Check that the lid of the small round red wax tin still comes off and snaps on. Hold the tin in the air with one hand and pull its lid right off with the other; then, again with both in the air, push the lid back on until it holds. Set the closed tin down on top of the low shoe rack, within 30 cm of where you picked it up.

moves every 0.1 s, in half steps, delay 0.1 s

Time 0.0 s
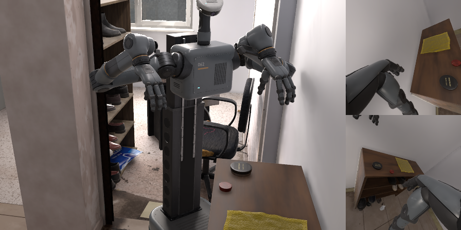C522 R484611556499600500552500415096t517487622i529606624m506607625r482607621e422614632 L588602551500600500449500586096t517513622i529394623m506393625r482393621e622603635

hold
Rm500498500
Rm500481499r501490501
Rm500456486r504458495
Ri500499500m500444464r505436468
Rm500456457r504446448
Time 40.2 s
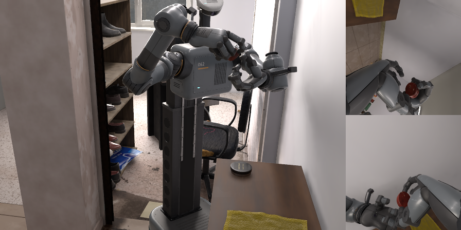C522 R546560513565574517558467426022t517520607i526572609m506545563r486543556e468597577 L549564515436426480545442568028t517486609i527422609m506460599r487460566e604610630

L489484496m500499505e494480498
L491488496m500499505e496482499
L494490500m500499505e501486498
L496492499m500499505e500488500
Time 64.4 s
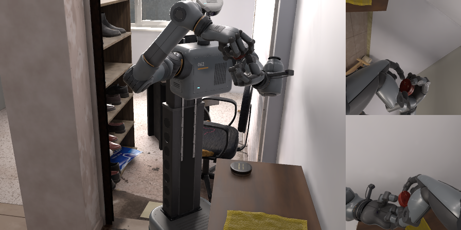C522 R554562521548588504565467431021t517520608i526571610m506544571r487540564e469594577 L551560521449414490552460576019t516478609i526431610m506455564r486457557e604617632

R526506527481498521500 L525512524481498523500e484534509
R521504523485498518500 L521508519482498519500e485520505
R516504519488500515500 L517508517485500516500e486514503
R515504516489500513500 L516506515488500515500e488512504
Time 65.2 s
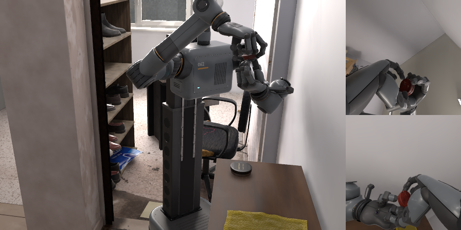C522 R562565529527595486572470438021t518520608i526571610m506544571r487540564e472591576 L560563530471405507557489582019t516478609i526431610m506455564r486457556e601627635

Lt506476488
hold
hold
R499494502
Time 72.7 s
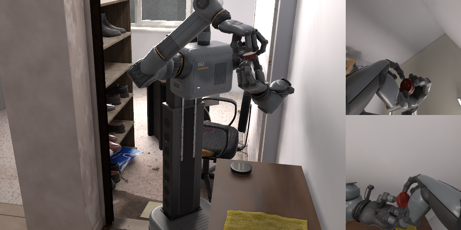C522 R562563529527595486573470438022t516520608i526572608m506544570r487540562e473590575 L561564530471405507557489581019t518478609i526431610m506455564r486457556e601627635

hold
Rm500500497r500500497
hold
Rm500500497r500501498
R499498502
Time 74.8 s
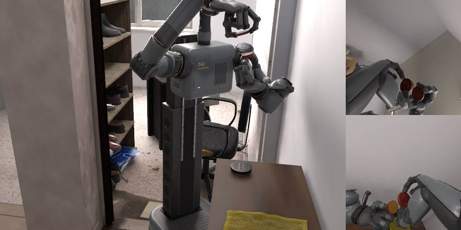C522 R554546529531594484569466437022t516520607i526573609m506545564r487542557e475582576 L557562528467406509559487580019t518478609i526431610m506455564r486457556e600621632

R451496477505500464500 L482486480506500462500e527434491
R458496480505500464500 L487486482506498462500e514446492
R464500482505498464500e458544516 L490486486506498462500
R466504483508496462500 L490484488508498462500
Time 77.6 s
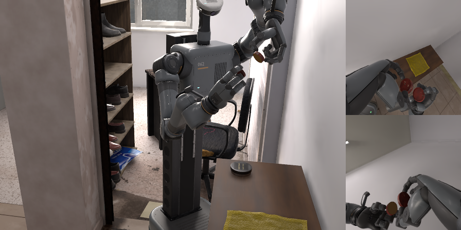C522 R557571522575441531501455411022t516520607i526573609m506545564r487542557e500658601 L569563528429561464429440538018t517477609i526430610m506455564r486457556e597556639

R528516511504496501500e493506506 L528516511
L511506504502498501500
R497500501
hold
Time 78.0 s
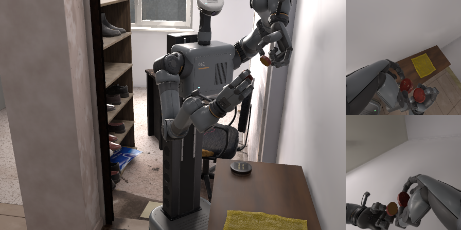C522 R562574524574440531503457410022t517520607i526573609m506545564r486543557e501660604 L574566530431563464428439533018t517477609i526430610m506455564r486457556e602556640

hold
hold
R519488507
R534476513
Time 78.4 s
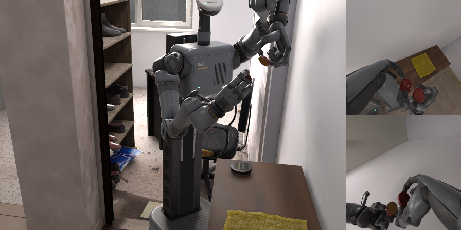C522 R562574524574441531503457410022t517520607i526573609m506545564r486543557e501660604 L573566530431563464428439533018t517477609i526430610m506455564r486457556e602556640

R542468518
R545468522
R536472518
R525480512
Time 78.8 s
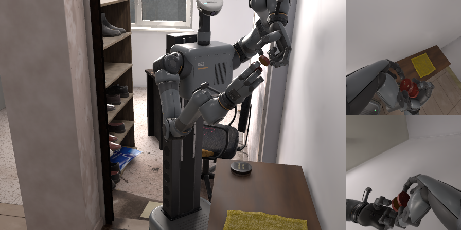C522 R571568528574441531503457410022t517520607i526573609m506545564r486543557e503658602 L573566530431563464428439533018t517477609i526430610m506455564r486457556e602556640

R515488506 Lt505477489i498523486
R509492504
R505494504
R505496504
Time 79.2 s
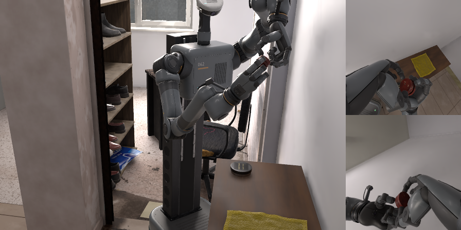C522 R574565529574440531503457410022t517520607i526573609m506545564r486543557e504657601 L573566530431563464428439533018t517478609i526430610m506455564r486457556e602556640

R506498502
R504498501
R502498501 L500500500
hold
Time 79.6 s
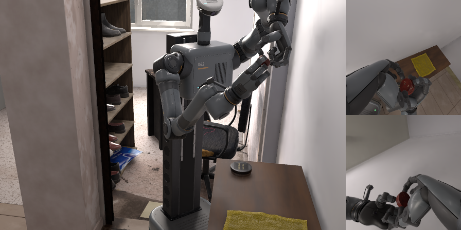C522 R575565530574441531503457410022t517520607i526573609m506545564r486543557e504657600 L573566530431563464428439533018t517478609i526430610m506455564r486457556e602556640

hold
Lt504482493i499518490
Lt501494498i499507497
Lt500501500i500499500
Lt500502500
Lt500502500i500497500
Lt500503500i500497500
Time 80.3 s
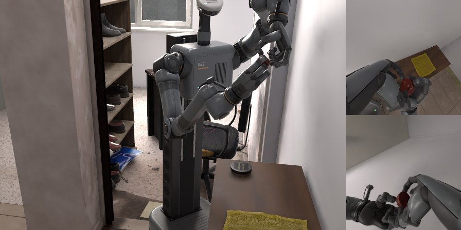C522 R575564530574441531503457410022t517520607i526573609m506545564r486543557e504657600 L573566530431563464428439533019t517478609i526430610m506455564r486457556e602556640

Lt500506500i501494500m500501502r500501502
Lt500504499i500496499m500501506r500501505
Lt500502499m500500506r500501505
Lm500500506r500501505
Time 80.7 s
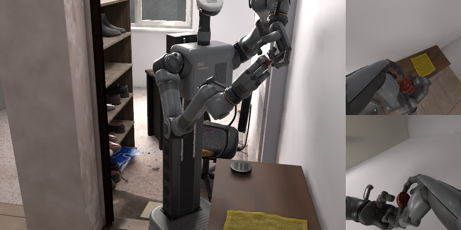C522 R575565530574441531503457410022t517520607i526573609m506545564r486543557e504657600 L573566530431563464428439533026t517483608i527425610m506456566r487458558e602556640

Lm500500506r500501505
L503496503r500501505
L509492505
L520484510
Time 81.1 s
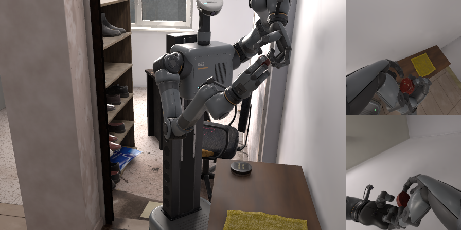C522 R575565529574440531503457410022t517520607i526573609m506545564r486543557e504657600 L573565530431563464428439533026t517483608i527424609m506456574r487459565e602556640

L527476514
L528474515
L525478514
L514488508
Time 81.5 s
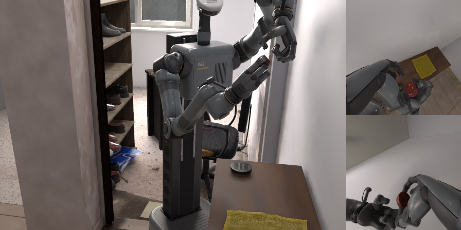C522 R575565530574441531503457410022t517520607i526573609m506545564r486543557e504657600 L578561533431563464428439533026t517483608i527424609m506456574r487460567e605554641

hold
hold
hold
hold
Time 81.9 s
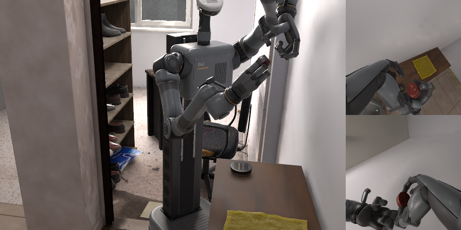C522 R575565530574440531503457410022t517520607i526573609m506545564r486543557e504657600 L580559534431563464428439533026t517483608i527424609m506456574r487460567e605553642

hold
Lt500500501i500499502
Lt500504507i500493509
Lt500514514i501482515
Lt500525513i502477512
Lt500524508i501482506
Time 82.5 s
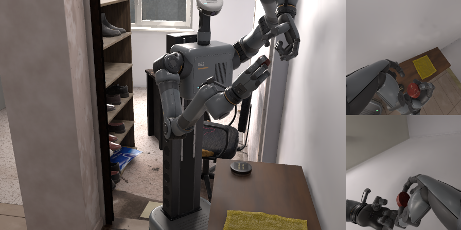C522 R575565530574440531503457410022t517520607i526573609m506545564r486543557e504657600 L580560534431563464428439533035t517487615i527416619m506456574r487460567e605553642

hold
Rt502513497 Li500495499
Lt500503499
hold
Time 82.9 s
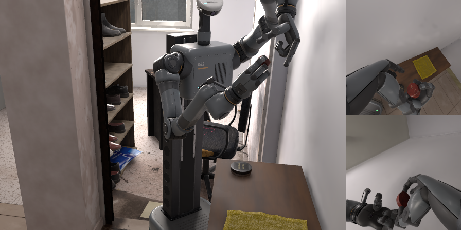C522 R575564530574441531503457410022t517520607i526573609m506545564r486543557e504657600 L580560534431563464428439533068t517511623i529397625m506456574r487460567e605554642

Lt500496501i500502501
R499498502500504500500 L501496503500500496500t500488502i499510501
R499498502500508500500 L500490504498498489500t500483501i498515501
R499496504498514499500 L497484507497496480500t500486500i499513500e484480509
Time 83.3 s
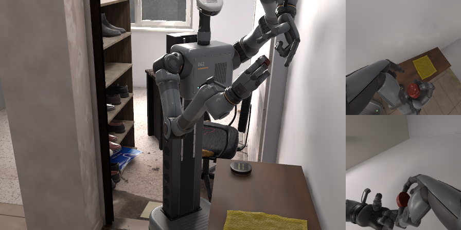C522 R575564529574440530502457410022t517520607i526573609m506545564r486543557e504657600 L580559534432564464427440533064t517508623i529399625m506456574r487460567e605553642

R497494503496520500500 L492480510496494471500t500490500i499510500e477478510
R497496503496522500500 L489480511493494467500t500489500i499511500e481478512
R499496504497522501500 L488484508491494467500i499512500e486480514
R499496502497524501500 L488484508491494467500i499511500e490480515
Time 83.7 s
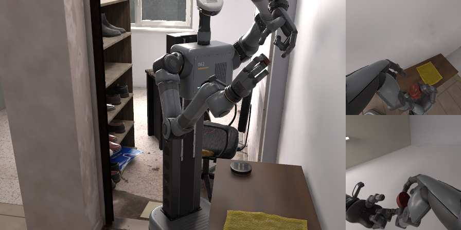C522 R574564530578441522490455411022t517520607i526573609m506545564r486543557e503658602 L580556535446574460416457532040t517492624i527415625m506456574r487460567e601549644

R501496503496524499500e464492488 L488486510489494466500i500505500e494478517
R499494502496522499500e447482477 L488490510487494467500i500504500
R499494502497522501500 L486492510486494469500t500499500
R498494506496524500500 L483494511485492471500t500497500
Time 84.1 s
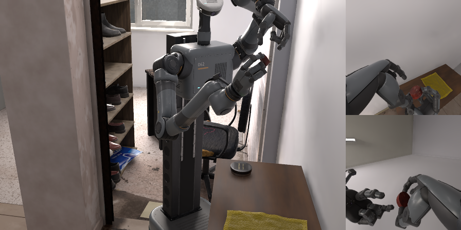C522 R575563529581441509475453415022t517520607i526573609m506545564r486543557e494656599 L578554537468581451407482531029t517486624i526425625m506456574r487460567e600544648

R497498501497524501500 L483496511484492470500t500496500
R499496502497522501500e503500499 L486498510484492470500i500504499
R503494503496522500500 L486502508483492472500i500499500
R501496503496522500500 L486504508480494473500i500499500
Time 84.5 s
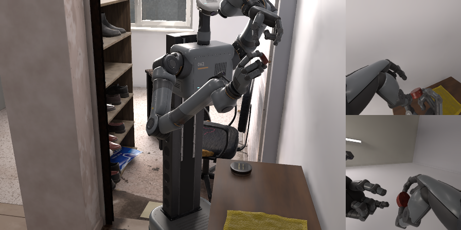C522 R574562530581442496461451422022t517520607i526573609m506545564r486543557e488653595 L575553539490580440404507526025t517483624i526427625m506456574r487460567e599540651

R500496504496522500500 L486506508478492474500
R499496504498522499500 L486508508477492476500e481488510
R499496504498524499500 L485510505477492476500e476490508
R499496502497520501500 L490508503480494480500
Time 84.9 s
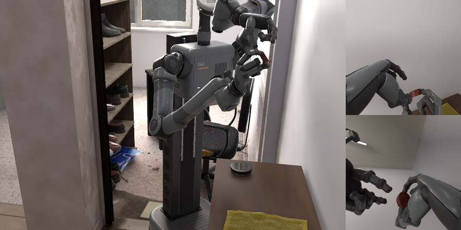C522 R574561530579441484448449431022t517520607i526573609m506545564r486543557e490654596 L573554540509569428406529517024t517482624i526426625m506456574r487460567e596538654

R499496502497514501500 L495506502484494485500
R501496503498508499500 L498504499492496493500
R502498501
R500500500 L500500500
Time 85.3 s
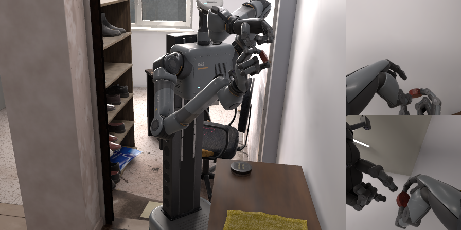C522 R574561530577441476441448439022t517520607i526573609m506545564r486543557e492654596 L572555540519559421410542509024t517482624i526426625m506456574r487460567e592537654

hold
hold
hold
L502510488t500499500i500501500
L501520475t500494499i499505499r500500499
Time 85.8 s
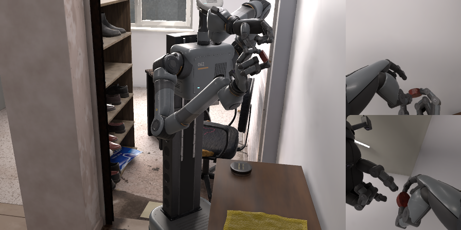C522 R574561530577441476441448439022t517520607i526573609m506545564r486543557e492654596 L572555540519559421410542509024t517482624i526426625m506456574r487460567e592538654

L501526468t500498500i500502500r500500501
L503524471t500495499i500505499r500500499
L502518477t500501500i500498500r500500501
L503510486
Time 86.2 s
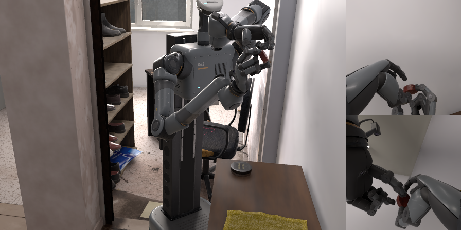C522 R574561530577441476441448439022t517520607i526573609m506545564r486543557e492654596 L572560534519559422410542509019t517479623i526429625m506456574r487460567e591542649

L502504494i500497501
hold
hold
Lt500501501
hold
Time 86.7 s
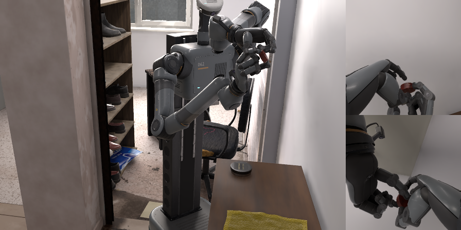C522 R574561530577441476441448439022t517520607i526573609m506545564r486543557e492654596 L573561532519559421409542509021t517479623i526427625m506456574r487460567e590543648

Lt500502501
L499502502t500495500i500506500
L497502501
L496502500t500495500i500506500
L496500500t500495500i500506500
Lt500496500i500506500
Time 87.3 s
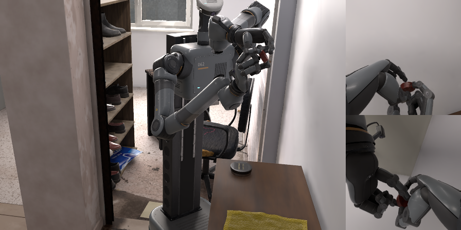C522 R574561530577441476441448439022t517520607i526573609m506545564r486543557e492654596 L572561532519559421409542509013t517474624i525433625m506456574r487460567e590543648

Lt500496500i500506500
Lt500495500i500507500
Lt500495500i500506500
Lt500499500i500507500
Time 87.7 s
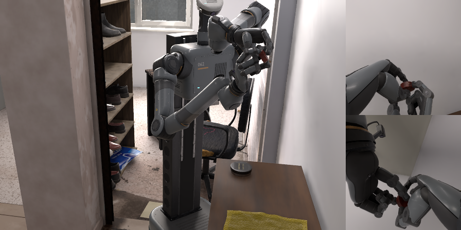C522 R574561530577441476441448439022t517520607i526573609m506545564r486543557e492654596 L572561532519559421409542509006t517470624i525440625m506456574r487460567e590543648

Lt500495499i499506498r500500499
Lt502483494i499517492m500500498r500500497
Lt504470487i498528484m500500497
Lt505462481i497535478r500500497
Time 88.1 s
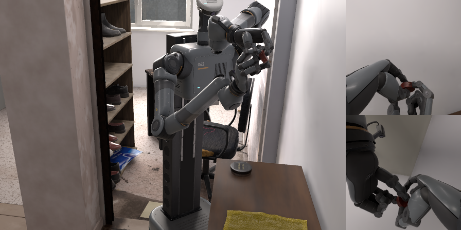C522 R574561530577441476441448439022t517520607i526573609m506545564r486543557e492654596 L572561532519559421409542509003t517469624i524443625m506456574r487460566e590543648

Lm500500497r500500497
Lt507464482i497535478m500500497r500500497
Lt508465483m500500497r500500497
Rt503515495i499488496 Lm500500497r500500497
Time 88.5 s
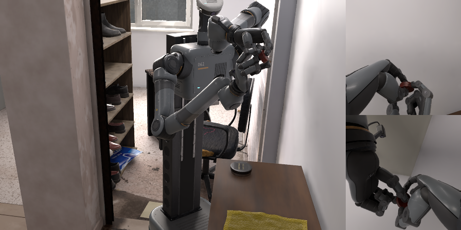C522 R574561530577441476440448439023t517519608i526572608m506545564r486543557e493654596 L572561532519559421409541509000t514465622i524444625m506456570r487459562e590543647

Lm500500497
Lm500500497r500499497
Lm500500497
Lt509466483m500500497r500499498
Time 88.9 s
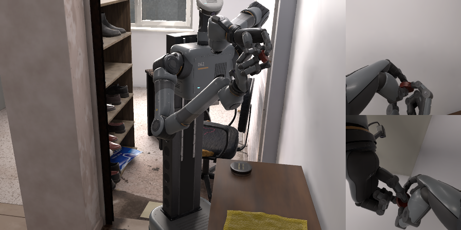C522 R574561530577441476440448439023t517519608i526572608m506545564r486543557e493654597 L572561532519559421409541509000t514465623i524444625m506456566r487459559e590543647

Lm500499498r500499499
Lr500499499
Lt510466483r500499499
Li497536477
hold
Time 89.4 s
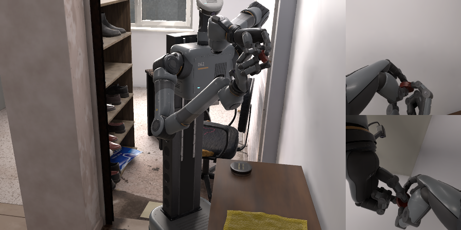C522 R574561530577441476440448439023t517519608i526572608m506545564r486543557e493654597 L572561532519559421409541509000t514465623i524444625m506455564r486457557e590543647

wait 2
Rt503520493i499484494
R500498500t503521492i499482493
Rt503522492
R503498499
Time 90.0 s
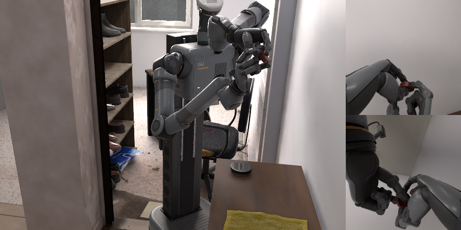C522 R574561530577441476440448439022t517520608i526571608m506545564r486543557e493654596 L572561532519559421409541509000t515465623i524444625m506455564r486457556e590543647

hold
R503498499
R503496499
R503496497
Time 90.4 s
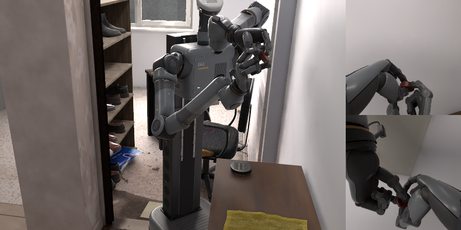C522 R574560530577441476440448439022t516520607i526572608m506545564r486543557e493654596 L572561532519559421409541509000t515465623i524444625m506455564r486457556e590543647

hold
R503496497
hold
R503496499
hold
Lt510466483
hold
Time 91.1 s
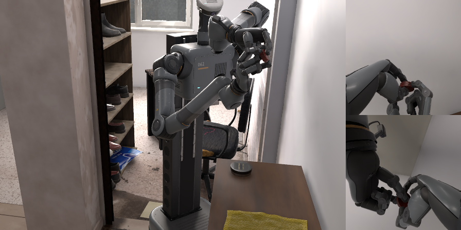C522 R574560530577441476440448439022t516520607i526572608m506545564r486543557e493654596 L572561531519559421409541508000t515465622i524443625m506455564r486457556e590543647

L500500500500500500500
hold
hold
hold
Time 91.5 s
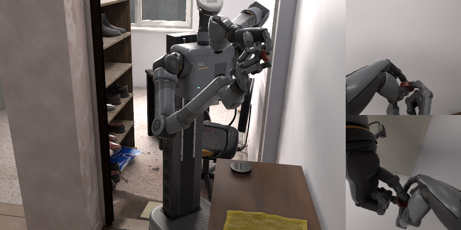C522 R575560530577441476440448439022t516520607i526572608m506545564r486543557e493654596 L573561531520558421409541508000t516465623i524443625m506455564r486457556e590544647

L500500500
hold
L499500502
hold
hold
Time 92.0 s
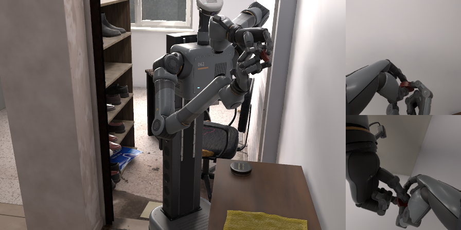C522 R575560530577441476441448439020t516521607i526571608m506545564r486543557e493654596 L573561531519558421409541508000t515465623i524444625m506455564r486457556e590544647

R500500500 Lt508474489i498529484
R497502501 Lt503491497i499510496
R497504501 L496500505t500501500i500499500
R496504500 L496496511t500501500
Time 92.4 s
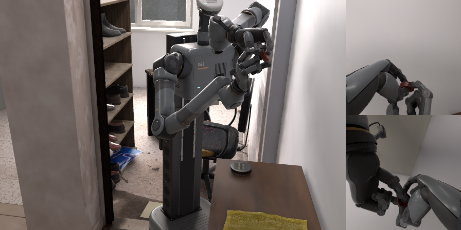C522 R574560530577441476441448439020t516521607i526571608m506545564r486543557e493654596 L573561531519558421409541508000t515466623i524443625m506455564r486457556e590544647

R497502501 L497486520t500501500i500498500
L495476530t500501500i500498500
L495470536t501504500i501494500m500500502r500501502
Rt505518493i499485494m500500499 L495472536t502511500i501489500m500501505r500501505
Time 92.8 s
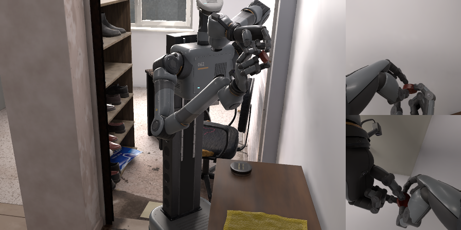C522 R574561530577441476441448439020t515522607i526571608m506545564r486543557e492654596 L572559535519559421409542509004t515469623i525441625m506455564r486457556e591541650

Rt505513496i499489497r500500499 L496484522i501489500m500502507r500503506
Lm500501508r500502506
Rt504510497i499491498 Lm500500506r500501505
Rt503508497i499493498 Lr500500504
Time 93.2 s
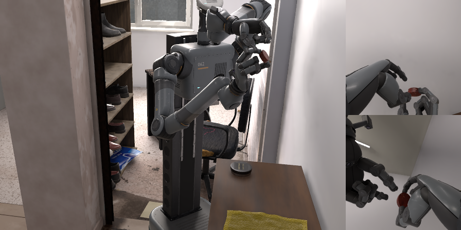C522 R574560530577441476441448439020t517521608i526571609m506545563r486543556e492654596 L571555540519558421409541508019t516479623i526429625m506457570r487460562e593538653

Lm500500502
L499500502
R499506497500500504500 Lt500500501m500500501
R494520487501498509500
